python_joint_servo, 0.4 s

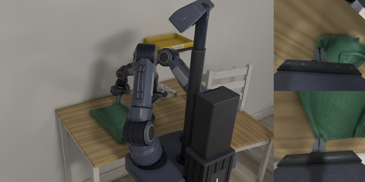R joints -20 65 -2 62 -27 49 34, 637 -5 31, 23 3 -97, -1 100 3, 2. L joints -54 50 -19 98 0 46 68, 384 -71 61, 0 0 -100, -47 88 0, 3. Torso joints 437. Base. Camera -839 767 985, 75 -46 -47, -52 -86 2
right.servo_j([-0.356, 1.132, -0.031, 1.088, -0.464, 0.851, 0.589])
right.gripper.move(0.002)
left.servo_j([-0.950, 0.881, -0.340, 1.718, -0.003, 0.800, 1.190])
left.gripper.move(0.003)
torso.move(0.437)
base.move(0.000, 0.000, 0.000)

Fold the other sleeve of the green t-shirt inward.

right.servo_j([-0.433, 1.165, -0.078, 1.018, -0.488, 0.947, 0.649])
right.gripper.move(0.000)
left.servo_j([-0.862, 0.706, -0.291, 1.854, -0.050, 0.725, 0.971])
left.gripper.move(0.000)
